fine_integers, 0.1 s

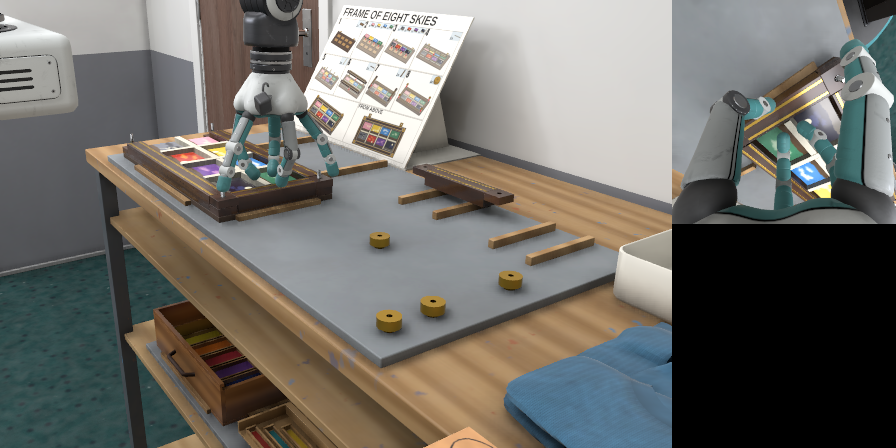R 464 44 66, -5 -2 -100, -2 100 -2, 36, tips 0 -30 147, 92 -30 144, 16 19 146, -14 18 144, -92 -30 143. Base. Camera -13 -855 369, 52 78 -36, 83 -55 0
46366,4444,6618,366,-30871,267,3558,0,-3016,14718,9217,-2986,14387,1572,1869,14586,-1400,1798,14409,-9185,-3032,14349,0,0,0

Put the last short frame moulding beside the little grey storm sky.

46373,4385,6617,371,-30863,268,3957,0,-2816,14618,10817,-3486,13287,1731,2197,14588,-1637,2113,14588,-10885,-3533,13249,-5,2,-1
